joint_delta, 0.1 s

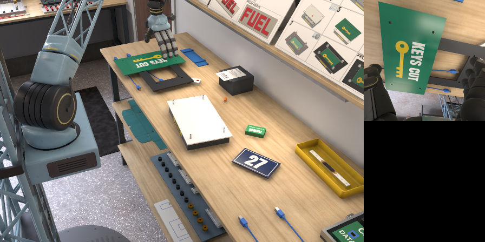R joints -52 49 -5 71 5 61 124, 606 616 107, -1 -1 -100, 21 -98 0, 152, tips 0 -113 162, 30 111 165, 0 110 164, -30 110 164. Torso joints 487. Camera 98 -1019 869, 29 77 -57, 93 -37 -2

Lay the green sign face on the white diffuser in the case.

R478543486421514530573499t500501500i500500499m500499501r500501499
